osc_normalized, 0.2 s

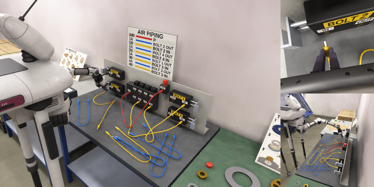R 867 373 927, 49 0 -87, 0 -100 0, 12. Base. Camera -150 -853 1705, 69 57 -46, 65 -76 4

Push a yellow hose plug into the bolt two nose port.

[0.000, 0.000, 0.000, 0.000, 0.000, 0.000, 1.00, 0.000, 0.000, 0.000]
